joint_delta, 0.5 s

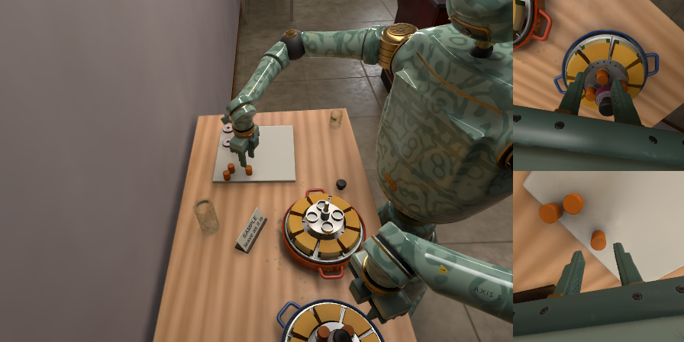R joints 86 47 -99 87 -121 88 63, 507 -288 90, 0 0 -100, -73 -68 0, 40. L joints 119 60 -117 114 128 -96 80, 421 301 226, 0 0 -100, -3 100 0, 36. Torso joints 397. Base. Camera 648 454 867, -15 -65 -75, -95 30 -7

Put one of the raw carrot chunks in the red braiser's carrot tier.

R461485499472489463512494 L500501500501500500500500 B500500500
